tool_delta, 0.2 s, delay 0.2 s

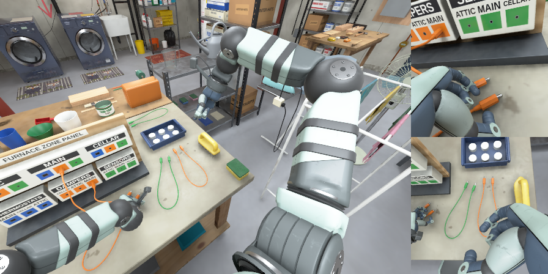R -36 339 442, -44 58 -69, -12 72 68, 20, tips 13 17 91, 14 62 92, 5 37 62, -8 34 55. L -285 673 340, 17 84 52, 95 0 -31, 17, tips 14 -19 91, 14 -60 91, 5 -37 62, -8 -34 55. Base. Head -43 43. Camera 686, 0 69 73, 100 0 0

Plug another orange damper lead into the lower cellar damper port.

R500500500500500500501t500500500i500500500m501500500r500500500 L497498508500500500501t500501500i500499500m500500500r500500500 B500500500
